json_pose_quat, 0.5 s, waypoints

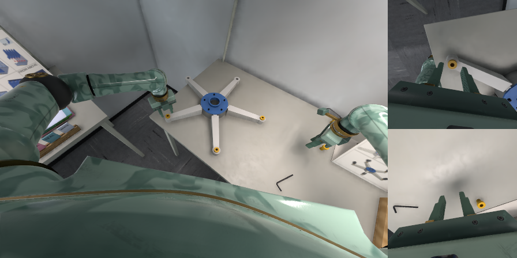R 424 -467 75, -1 1 -100, 77 -64 -2, 34. L 462 221 67, 0 -1 -100, 63 -78 1, 42. Base. Camera 115 12 616, 45 9 -89, 19 -98 0
{"right": {"position": [0.424, -0.467, 0.075], "rotation": [0.008, -0.906, -0.423, 0.002], "gripper": 0.034}, "left": {"position": [0.462, 0.221, 0.067], "rotation": [0.004, 0.942, 0.335, -0.001], "gripper": 0.042}, "base": [0.000, 0.000, 0.000]}

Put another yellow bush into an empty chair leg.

{"right": {"position": [0.448, -0.540, 0.073], "rotation": [0.002, -0.871, -0.492, 0.001]}, "left": {"position": [0.461, 0.221, 0.068]}, "base": [0.000, 0.000, 0.001]}
